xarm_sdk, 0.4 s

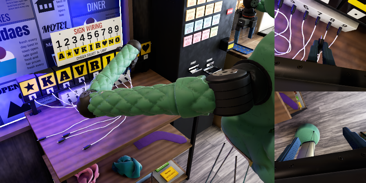R 508 -402 366, 0 0 -100, 0 -100 0, 110. L 878 184 157, 40 11 -91, 26 -97 -1, 12. Base. Camera -305 800 928, 71 -42 -57, -53 -85 -2
right.set_servo_cartesian([507.7, -402.3, 365.7, 179.9, 0.1, 0.0])
right.set_gripper_position(850)
left.set_servo_cartesian([877.5, 184.0, 157.4, -179.6, -24.6, 14.8])
left.set_gripper_position(95)
base.move(0.0, 0.0, 0.0)

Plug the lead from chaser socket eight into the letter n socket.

right.set_servo_cartesian([507.7, -402.4, 365.6, 179.9, 0.2, 0.0])
left.set_servo_cartesian([938.8, 133.1, 149.7, -179.9, -24.8, 4.7])
left.set_gripper_position(3)
